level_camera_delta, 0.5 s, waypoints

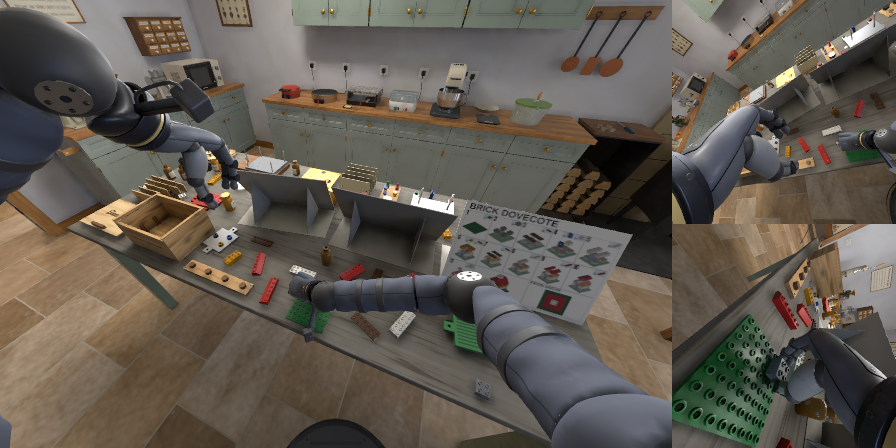R -97 682 395, 15 87 46, -94 -2 34, 25, tips 16 25 124, 22 66 125, 6 65 125, -10 43 56, -22 42 51. L -203 227 327, 0 100 0, -15 0 -99, 43, tips 15 -18 125, 24 -76 125, 6 -76 126, -10 -40 67, -21 -39 59. Base. Head 0 43. Camera 709, 0 68 73, 100 0 0

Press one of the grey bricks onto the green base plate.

R501517500500500500485t503534487i499483495m500483493r500500500l500500500 L500500501500500500501t500500500i500501500m500501500r500501499l500500500 B500500500 E501500
